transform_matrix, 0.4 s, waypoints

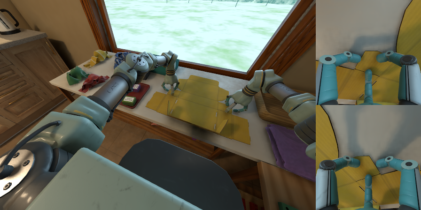R 657 -220 2, 1 13 -99, -89 -46 -6, 41, tips 0 -29 133, 24 14 132, -24 15 132. L 672 167 2, 0 -13 -99, 85 -53 6, 41, tips 0 29 133, 24 -14 132, -25 -14 133. Base. Head 23 49. Camera 99 30 521, 60 26 -75, 39 -92 0
right matrix: 0.465 -0.885 0.006 0.657 -0.878 -0.461 0.127 -0.220 -0.109 -0.064 -0.992 0.002; gripper: 0.041; thumb: 0.000 -0.029 0.133; index: 0.024 0.014 0.132; middle: -0.024 0.015 0.132
left matrix: 0.530 0.848 -0.004 0.672 0.841 -0.526 -0.127 0.167 -0.109 0.064 -0.992 0.002; gripper: 0.041; thumb: 0.000 0.029 0.133; index: 0.024 -0.014 0.132; middle: -0.025 -0.014 0.133
base: 0.000 0.000 0.000
head: 0.401 0.848

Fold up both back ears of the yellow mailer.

right matrix: 0.464 -0.886 0.005 0.657 -0.879 -0.460 0.127 -0.205 -0.111 -0.064 -0.992 0.003; gripper: 0.042; thumb: 0.000 -0.029 0.132; index: 0.025 0.014 0.132; middle: -0.025 0.015 0.132
left matrix: 0.530 0.848 -0.005 0.671 0.841 -0.526 -0.127 0.153 -0.110 0.063 -0.992 0.003; gripper: 0.042; index: 0.025 -0.015 0.133
head: 0.400 0.848
